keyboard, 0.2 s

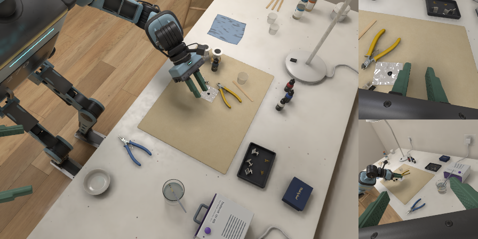R -275 480 184, 88 32 35, 35 8 -93, 110. L 96 760 542, 52 70 -49, -65 -5 -76, 28. Camera 1575, 3 87 49, 100 -3 0

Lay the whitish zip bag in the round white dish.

L> d2 f9 w40 i4 q3 j2
